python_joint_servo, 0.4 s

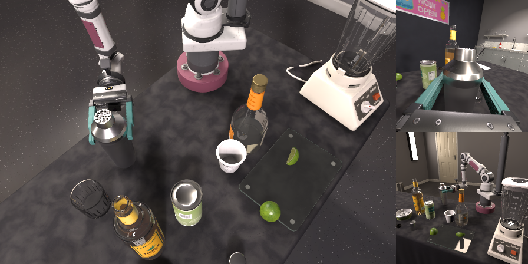R joints 71 54 130 -42 -108 -149, 329 -236 151, 100 9 -4, 9 -100 0, 75. Camera 690 -48 723, -53 2 -85, 6 100 -1
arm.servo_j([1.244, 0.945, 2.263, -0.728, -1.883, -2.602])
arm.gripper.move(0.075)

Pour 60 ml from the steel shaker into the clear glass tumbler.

arm.servo_j([1.278, 1.046, 2.219, -0.705, -2.011, -2.591])
arm.gripper.move(0.036)
